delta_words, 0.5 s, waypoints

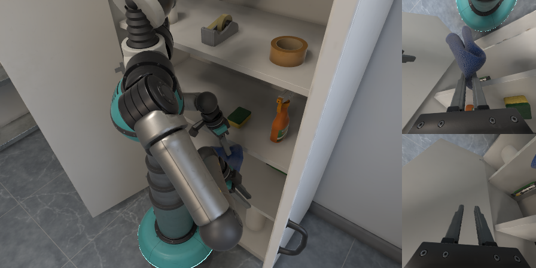R 116 817 524, 56 82 -11, 16 2 99, 25. L 60 782 714, 29 96 -4, -47 18 87, 11. Camera 1170, -3 70 72, 100 4 0

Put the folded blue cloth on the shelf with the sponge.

R up 78 L up 78 tipaway 0 close 5
